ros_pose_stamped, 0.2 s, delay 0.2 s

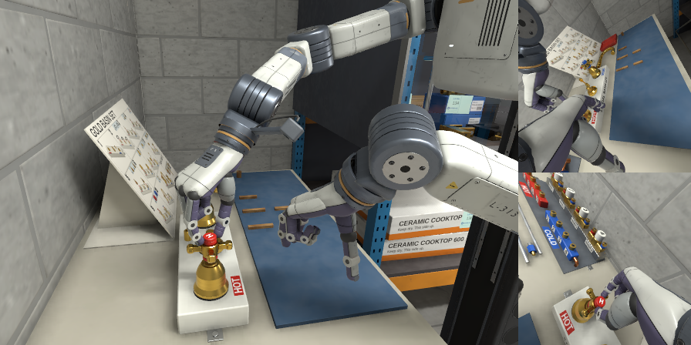R 658 128 144, 1 2 -100, 87 50 2, 10, tips 15 29 124, 15 64 125, 7 45 63, -10 43 57, -22 41 52. L 496 186 127, 0 0 -100, -50 87 0, 96, tips 15 13 123, 24 -106 124, 6 -106 125, -10 -40 66, -21 -39 60. Base. Camera 680 586 416, -20 -92 -35, -98 21 2
right_pose: {position: {x: 0.6580, y: 0.1279, z: 0.1438}, orientation: {x: -0.501, y: -0.865, z: -0.013, w: 0.001}}
right_gripper: {position: 0.0101}
right_thumb: {thumb_x: 0.0152, thumb_y: 0.0293, thumb_z: 0.1241}
right_index: {index_x: 0.0155, index_y: 0.0636, index_z: 0.1250}
right_middle: {middle_x: 0.0067, middle_y: 0.0453, middle_z: 0.0629}
right_ring: {ring_x: -0.0102, ring_y: 0.0427, ring_z: 0.0568}
right_little: {little_x: -0.0215, little_y: 0.0413, little_z: 0.0516}
left_pose: {position: {x: 0.4965, y: 0.1856, z: 0.1265}, orientation: {x: 0.259, y: -0.966, z: 0.000, w: 0.000}}
left_gripper: {position: 0.0960}
left_thumb: {thumb_x: 0.0149, thumb_y: 0.0127, thumb_z: 0.1227}
left_index: {index_x: 0.0237, index_y: -0.1057, index_z: 0.1242}
left_middle: {middle_x: 0.0059, middle_y: -0.1058, middle_z: 0.1250}
left_ring: {ring_x: -0.0100, ring_y: -0.0402, ring_z: 0.0661}
left_little: {little_x: -0.0214, little_y: -0.0388, little_z: 0.0597}
base: {forward: 0.0000, left: 0.0000, turn_left: 0.000}

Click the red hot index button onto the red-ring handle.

right_pose: {position: {x: 0.6582, y: 0.1279, z: 0.1437}, orientation: {x: -0.501, y: -0.865, z: -0.013, w: 0.001}}
right_gripper: {position: 0.0154}
right_thumb: {thumb_x: 0.0152, thumb_y: 0.0260, thumb_z: 0.1240}
right_index: {index_x: 0.0152, index_y: 0.0683, index_z: 0.1250}
right_middle: {middle_x: 0.0067, middle_y: 0.0437, middle_z: 0.0689}
right_ring: {ring_x: -0.0102, ring_y: 0.0427, ring_z: 0.0604}
right_little: {little_x: -0.0216, little_y: 0.0403, little_z: 0.0547}
left_thumb: {thumb_x: 0.0151, thumb_y: 0.0126, thumb_z: 0.1224}
left_index: {index_x: 0.0241, index_y: -0.1056, index_z: 0.1241}
left_middle: {middle_x: 0.0060, middle_y: -0.1060, middle_z: 0.1250}
left_ring: {ring_x: -0.0100, ring_y: -0.0402, ring_z: 0.0665}
left_little: {little_x: -0.0214, little_y: -0.0389, little_z: 0.0601}
